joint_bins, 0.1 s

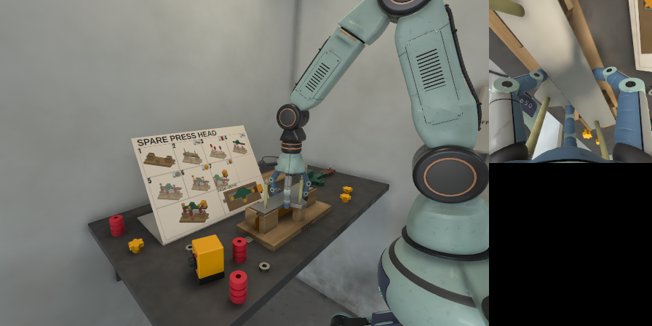R joints 6 3 131 3 35 69, 315 -32 73, -1 1 -100, 22 -98 -1, 71, tips 0 -45 146, 39 23 146, -36 19 146. Torso joints 188. Base. Camera 123 639 391, 44 -85 -29, -89 -46 1

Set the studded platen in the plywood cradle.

128 128 128 128 128 128 131 128 117 130 146 137 133 110 137 133 128 128 128 128
